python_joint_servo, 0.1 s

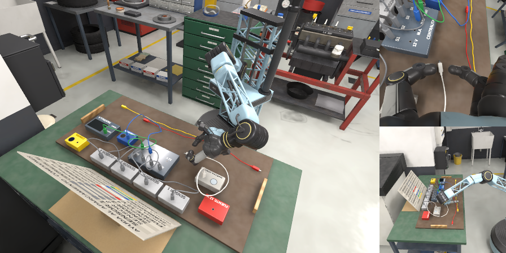R joints -27 56 49 56 -76 111 -155, 736 452 59, 33 -65 -69, -83 -54 12, 24, tips 0 -25 158, 30 123 158, 0 22 160, -30 122 159. Torso joints 240. Base. Camera 1082 889 704, -44 -58 -68, -83 56 5
arm.servo_j([-0.466, 0.983, 0.849, 0.976, -1.333, 1.931, -2.702])
arm.gripper.move(0.024)
arm.move_thumb(0.000, -0.025, 0.158)
arm.move_index(0.030, 0.123, 0.158)
arm.move_middle(0.000, 0.022, 0.160)
arm.move_ring(-0.030, 0.122, 0.159)
torso.move(0.240)
base.move(0.000, 0.000, 0.000)

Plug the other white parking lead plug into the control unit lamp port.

arm.servo_j([-0.468, 0.983, 0.841, 0.976, -1.324, 1.927, -2.705])
arm.move_index(0.030, 0.126, 0.156)
arm.move_ring(-0.030, 0.125, 0.157)
